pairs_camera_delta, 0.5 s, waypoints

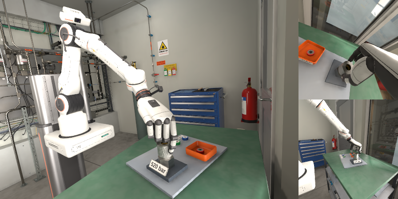R 59 174 555, 11 98 15, 51 7 -86, 32, tips 21 30 176, 21 102 178, 9 64 89, -14 61 79, -31 59 72. Base. Camera 364, -10 -98 -14

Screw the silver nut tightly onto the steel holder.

position x=-1 y=-1 z=+0 rotation rx=+5.3 ry=+50.6 rz=+7.5 grip=-15 thumb thumb_x=+2 thumb_y=+21 thumb_z=-4 index index_x=+3 index_y=-24 index_z=-6 middle middle_x=+0 middle_y=+0 middle_z=+0 ring ring_x=+0 ring_y=+1 ring_z=+0 little little_x=+1 little_y=+0 little_z=+0 | base forward=+0 left=+0 turn_left=+0.0
